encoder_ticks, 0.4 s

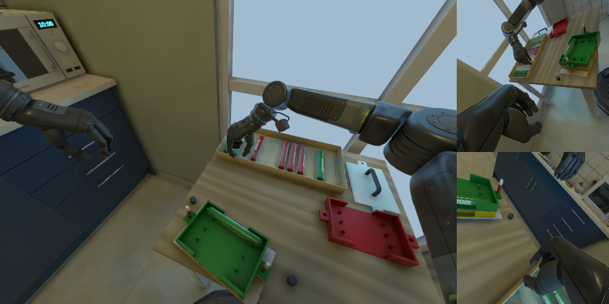R joints 106 30 -99 75 128 -64 -56, 555 -68 875, -2 -1 -100, -5 100 -1, 11, tips 15 28 125, 15 66 126, 7 43 74, -10 40 66, -21 39 59. L joints 97 70 -64 101 116 -84 -34, 453 299 993, 0 0 -100, -36 93 0, 17, tips 15 -31 124, 21 -63 125, 4 -63 126, -13 -63 122, -28 -66 109. Torso joints 187. Base. Head -3 35. Camera 160 -4 1272, 71 -5 -70, -6 -100 1
3255,2385,918,2901,3500,1321,1406,11,15,28,125,15,66,126,7,43,74,-10,40,66,-21,39,59,3155,2849,1325,3197,3366,1090,1660,17,15,-31,124,21,-63,125,4,-63,126,-13,-63,122,-28,-66,109,187,0,0,2048,2009,2448

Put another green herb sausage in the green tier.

3228,2329,913,2733,3471,1371,1478,11,15,28,125,15,65,126,7,43,74,-10,40,65,-21,39,59,3154,2849,1325,3197,3366,1091,1660,17,15,-31,124,21,-63,125,4,-62,126,-12,-64,122,-28,-65,109,187,0,0,2048,2010,2447
